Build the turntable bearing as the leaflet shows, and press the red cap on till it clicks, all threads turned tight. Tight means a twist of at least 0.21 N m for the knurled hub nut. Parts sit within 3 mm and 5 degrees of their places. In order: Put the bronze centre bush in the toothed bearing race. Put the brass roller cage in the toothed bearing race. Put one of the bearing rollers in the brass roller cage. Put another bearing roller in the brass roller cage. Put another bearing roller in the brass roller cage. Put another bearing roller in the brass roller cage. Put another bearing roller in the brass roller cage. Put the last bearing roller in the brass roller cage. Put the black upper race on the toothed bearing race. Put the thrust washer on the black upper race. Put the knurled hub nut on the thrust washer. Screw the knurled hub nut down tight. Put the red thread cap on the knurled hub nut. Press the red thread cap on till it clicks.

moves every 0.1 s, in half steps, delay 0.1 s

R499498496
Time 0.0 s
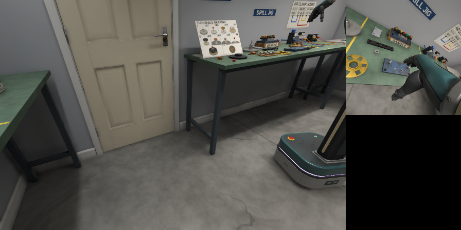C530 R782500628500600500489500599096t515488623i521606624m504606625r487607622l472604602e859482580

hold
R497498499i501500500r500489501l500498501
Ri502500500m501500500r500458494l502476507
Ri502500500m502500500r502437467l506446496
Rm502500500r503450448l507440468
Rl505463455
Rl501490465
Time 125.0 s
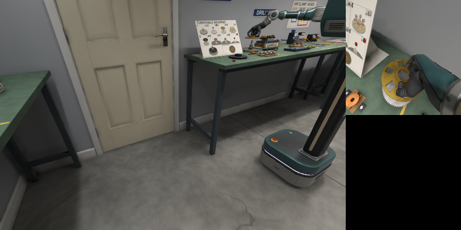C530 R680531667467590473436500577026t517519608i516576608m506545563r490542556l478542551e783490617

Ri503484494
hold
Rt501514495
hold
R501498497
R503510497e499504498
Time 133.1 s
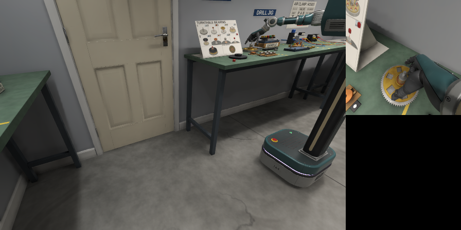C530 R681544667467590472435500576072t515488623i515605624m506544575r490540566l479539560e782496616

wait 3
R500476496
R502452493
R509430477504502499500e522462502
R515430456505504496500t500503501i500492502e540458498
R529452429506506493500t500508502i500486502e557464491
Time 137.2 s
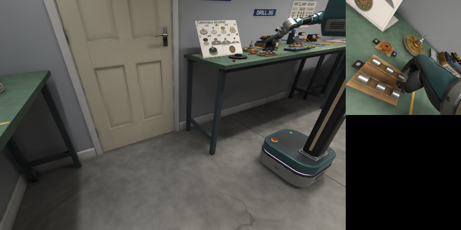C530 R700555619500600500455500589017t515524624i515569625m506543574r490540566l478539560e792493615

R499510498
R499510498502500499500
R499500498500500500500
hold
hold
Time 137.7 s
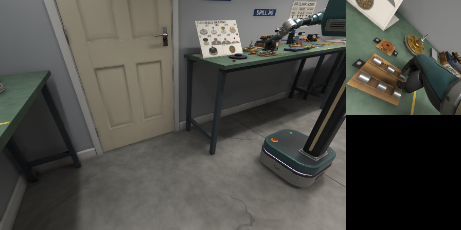C530 R700556619500600499455501589017t515524624i515569625m506543574r490540566l478539560e792494615

R501498497502500499500
hold
hold
R499496498
R499494498t500503500i500497500
R499494498503500501500t500505500i500495500
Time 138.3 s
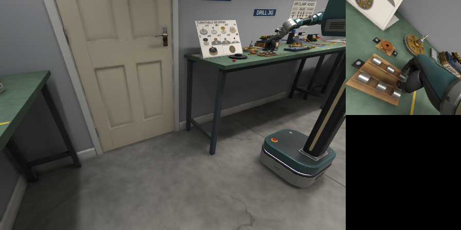C530 R700556619500600500455500589017t515524624i515569625m506543574r490540566l478539560e792494615

Rt500505500i500495500
Rt500504500i501495500
Rt500504500i501496500
Ri500497500
Rt500503499i500496499
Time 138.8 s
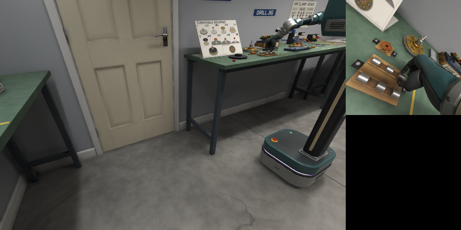C530 R700555619500600501455499589008t515530624i516563626m506543574r490540566l478539560e792494615

Rt500508498i501490497m500500498r500500497l501501498
Rt501514495i502485494m500500497
Rm500500497r500500497l501500497
Rt501516495i502485495m500500497r500500497l500500498
Ri502486496m500500497r500500497l500500498
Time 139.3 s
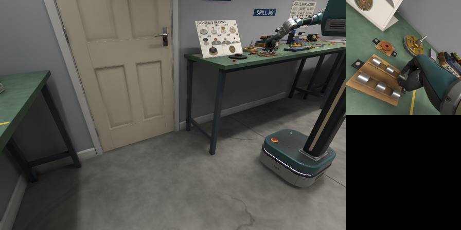C530 R700555619500600501455499589006t515531624i516560625m506544571r490540563l479540557e792494615

Rm500500497r500500497l500500498
Rm500500497r500500497l501501498
hold
R499496498m500500497r500501497l500501498
R499478498
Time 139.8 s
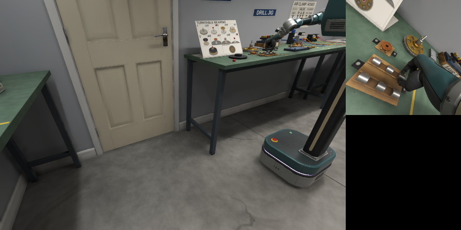C530 R700555619500600501455499589006t515531624i515560625m506544567r491540559l479541554e792493615

R501458502500498500500m500500497l500500498
R504452526500492500500
R506458555499488498500t502515496m500501498r499501499l500501499
R501470583499486498500
R491480595500486500500e510482498
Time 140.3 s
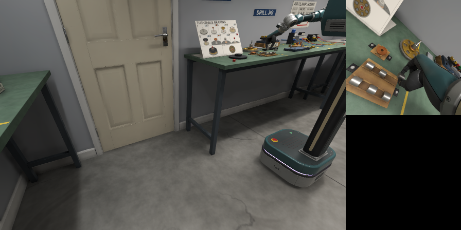C530 R701547625500600501451500587006t515531624i515560625m507544563r490541557l479541552e796489614

R483486601500486500500r500502499l500500499e493486503
R480486600500488500500e485486506
R477486598500488500500t501513496i502487495e473494508
R477488598501490502500e463498510
R473490598501490502500e455498511
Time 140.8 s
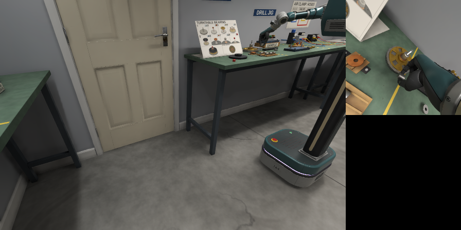C530 R697543650501600500441501581006t515531624i515560625m507545563r490543556l478542551e793485615

R472496596500492500500t502515495i502486495
R474508583500494500500
R477520564503496501500
R487532535i503485495
R495534510
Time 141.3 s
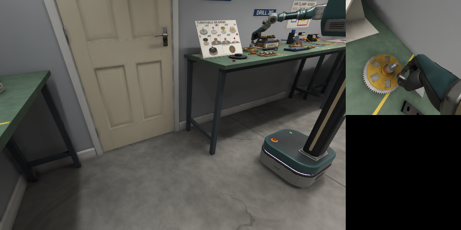C530 R691544674500600499436501577006t515531624i516560625m507545563r490543556l478542551e781487617

R499520498500500500500
hold
R499498496
R499500496502500499500
hold
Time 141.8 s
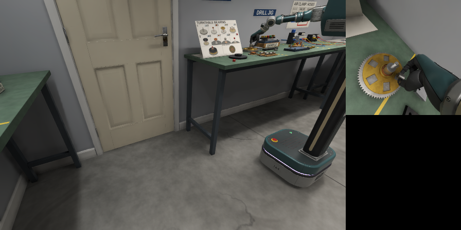C530 R690549675500600499435501576006t515531624i517560625m507545563r490543556l478542551e779489617

hold
hold
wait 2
R501500497497500503500
R502502499493500509500
R503506501491502510500
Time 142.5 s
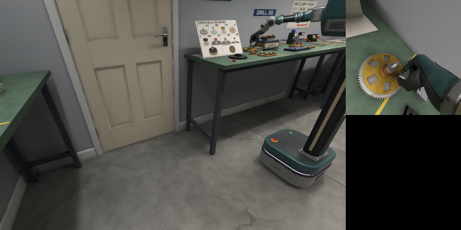C530 R690549675499600498435500576006t515531624i517560625m507545563r490543556l478542551e779490617

R500508500
R499510496499500503500
R499508496
R500508496
R499508498
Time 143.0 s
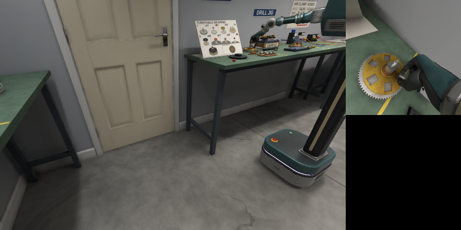C530 R690551676494600495436500577006t515531624i517560625m507545563r490543556l478542551e780492617

R499508496
R499498496t503515496
hold
hold
hold
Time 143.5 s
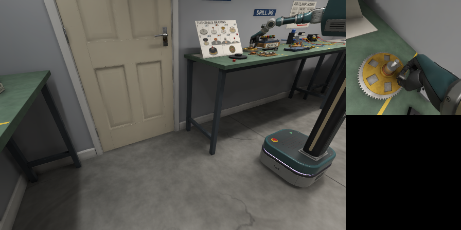C530 R690552676494600495436500577006t516531624i517560625m507545563r490543556l478542551e780492617

hold
hold
R499498498
R502498499
R503498501502500499500
hold
